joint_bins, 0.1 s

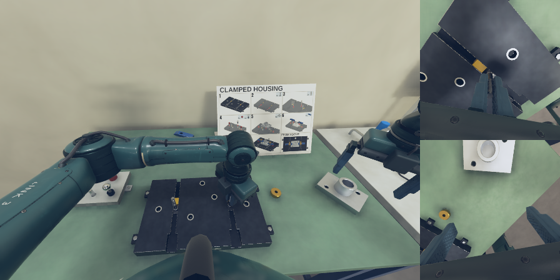R joints 93 92 -82 124 -84 99 -109, 322 -397 187, 1 0 -100, -63 -78 -1, 110. L joints 76 1 -89 94 77 -92 33, 358 -83 65, 0 0 -100, -86 -51 0, 9. Torso joints 426. Base. Head -3 40. Camera 114 -5 504, 77 -4 -64, -6 -100 0

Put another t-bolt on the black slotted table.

128 128 128 128 128 128 128 255 128 128 128 128 127 128 128 55 128 128 128 128 128 128
